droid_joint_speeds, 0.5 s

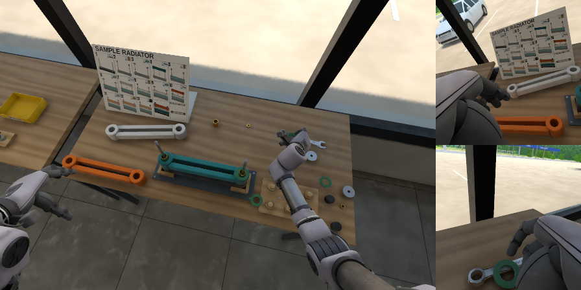R joints 7 10 67 -41 -46 114, 539 -447 55, 52 0 -86, 15 -98 10, 30, tips 15 15 109, 24 77 110, 5 43 74, -11 40 66, -27 38 59. L joints 6 36 136 38 -93 33, 450 310 336, 0 -20 -98, -100 0 0, 96, tips 15 12 123, 26 -105 124, 5 -106 125, -16 -106 122, -40 -102 103. Torso joints 602. Base. Head -17 64. Camera 219 -18 874, 42 -13 -90, -30 -96 0

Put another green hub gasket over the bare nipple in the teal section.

[0.06, 0.00, -0.09, -0.02, -0.05, 0.10, 0.68, 0.000, 0.000, 0.000, 0.000, 0.000, 0.000, 0.000, 0.000, 0.000, 0.000, 0.000, 0.000, 0.000, 0.000, 0.000, 0.00, -0.01, 0.00, 0.00, 0.00, 0.00, 0.00, 0.000, 0.000, 0.000, 0.000, 0.000, 0.000, 0.000, 0.000, 0.000, 0.000, 0.000, 0.000, 0.000, 0.000, 0.000, 0.000, 0.000, 0.000, 0.000, 0.00, 0.00]
